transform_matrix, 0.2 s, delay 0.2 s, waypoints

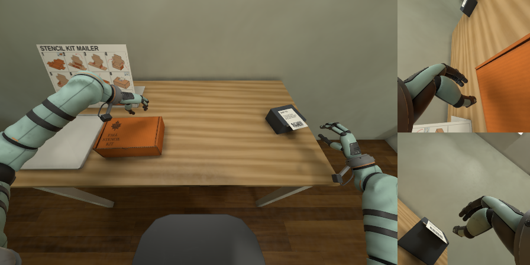R 450 -465 915, 85 23 -47, 45 12 88, 24, tips 12 21 105, 18 58 105, 3 57 106. L 558 248 920, 24 15 -96, -53 85 0, 36, tips 13 -15 105, 17 -63 106, 3 -63 105. Base. Head 0 46. Camera 147 0 1337, 58 0 -81, 0 -100 0
right matrix: -0.257 0.452 0.854 0.450 0.966 0.116 0.230 -0.465 0.004 0.885 -0.466 0.915; gripper: 0.024; thumb: 0.012 0.021 0.105; index: 0.018 0.058 0.105; middle: 0.003 0.057 0.106
left matrix: -0.812 -0.534 0.235 0.558 -0.513 0.846 0.147 0.248 -0.278 -0.001 -0.961 0.920; gripper: 0.036; thumb: 0.013 -0.015 0.105; index: 0.017 -0.063 0.106; middle: 0.003 -0.063 0.105
base: 0.000 0.000 0.000
head: -0.001 0.803

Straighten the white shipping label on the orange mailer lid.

right matrix: -0.257 0.454 0.853 0.480 0.966 0.116 0.229 -0.455 0.005 0.884 -0.468 0.875; middle: 0.003 0.058 0.106
left matrix: -0.811 -0.536 0.235 0.558 -0.515 0.844 0.150 0.248 -0.278 0.001 -0.961 0.919; gripper: 0.035; index: 0.017 -0.064 0.106
base: 0.000 0.000 0.001
